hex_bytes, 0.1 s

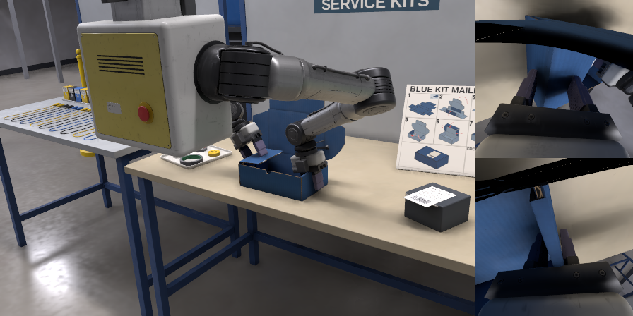R 199 588 1363, 19 97 -15, 75 -24 -62, 24. L 27 531 1512, 41 85 -34, 65 -53 -54, 55. Base. Camera 1416, -2 33 94, 100 7 0

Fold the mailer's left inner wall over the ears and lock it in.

800800800800800800BDB7FB7FD8118D87FF801731800800800
